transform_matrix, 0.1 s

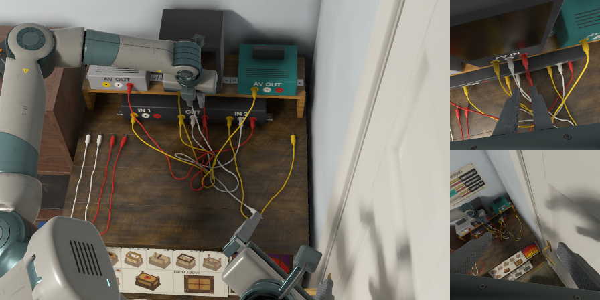R 305 -222 677, 66 30 -69, 5 -93 -36, 128. L 695 359 170, 23 15 -96, 55 -84 0, 20. Base. Camera -41 -419 1527, 41 38 -83, 66 -75 -1
right matrix: 0.748 0.047 0.662 0.305 -0.204 -0.933 0.297 -0.222 0.632 -0.357 -0.688 0.677; gripper: 0.128
left matrix: 0.802 0.549 0.233 0.695 0.529 -0.835 0.150 0.359 0.277 0.003 -0.961 0.170; gripper: 0.020
base: 0.000 0.000 0.000

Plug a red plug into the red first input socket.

right matrix: 0.747 0.046 0.663 0.304 -0.204 -0.933 0.296 -0.222 0.633 -0.357 -0.688 0.677
left matrix: 0.819 0.527 0.227 0.640 0.510 -0.850 0.135 0.402 0.264 0.005 -0.964 0.170
